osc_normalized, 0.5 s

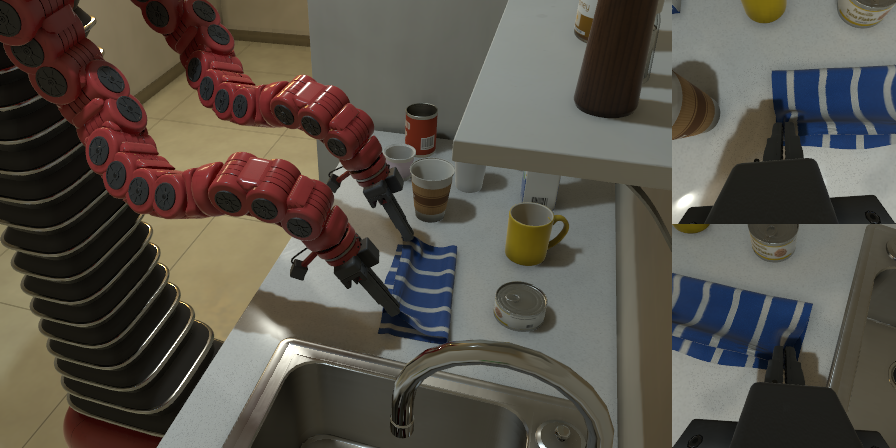R 738 -229 956, 53 14 -84, 26 -97 0, 2. L 714 -25 956, 45 7 -89, 16 -99 0, 2. Camera 931 -994 1703, -28 76 -59, 95 32 -4

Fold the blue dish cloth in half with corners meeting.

[-0.072, -0.058, -0.122, -0.001, -0.004, 0.000, 0.50, -0.085, 0.041, -0.125, -0.004, 0.002, 0.018, 0.61]
